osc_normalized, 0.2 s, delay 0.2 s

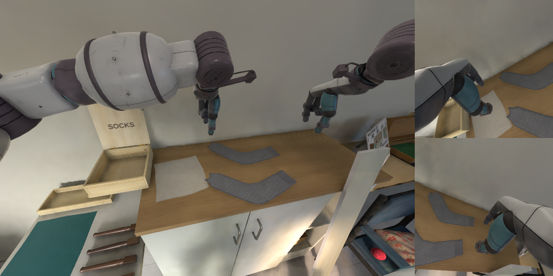R 485 -468 292, 0 0 -100, 97 -24 0, 36, tips 22 19 153, 21 96 155, 8 54 93. L 583 -121 272, 1 0 -100, -100 -3 -1, 36, tips 21 -19 153, 21 -96 155, 8 -54 93. Camera 119 -19 538, 80 -17 -57, -21 -98 0

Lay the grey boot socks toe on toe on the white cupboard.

[-0.003, 0.052, -0.278, 0.002, -0.002, -0.088, 0.51, -0.005, -0.052, 0.011, -0.009, 0.077, 0.016, 0.000, 0.000, 0.025, -0.084, -0.050, -0.240, 0.001, -0.002, 0.009, 0.47, 0.000, 0.063, 0.011, -0.015, -0.084, 0.016, 0.000, 0.000, 0.025]
